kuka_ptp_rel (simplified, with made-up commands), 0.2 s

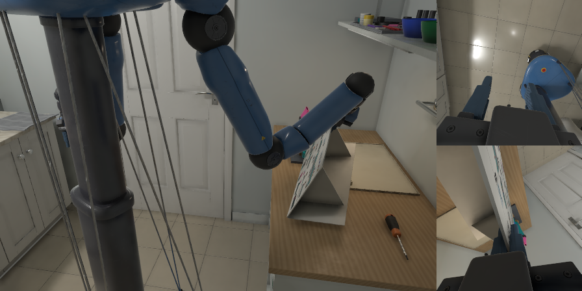R joints 32 20 107 40 -113 152, 542 -346 1158, 41 44 -80, -36 88 30, 7. L joints 90 0 110 0 -110 -60, 80 564 990, 0 0 -100, 50 -87 0, 56. Torso joints 837. Base. Camera -456 -697 1547, 69 59 -42, 65 -76 0

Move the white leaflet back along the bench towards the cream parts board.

R: PTP_REL {A1 -6.01, A2 6.53, A3 -14.44, A4 -2.39, A5 0.47, A6 0.64}
R: GRIP(0.0)
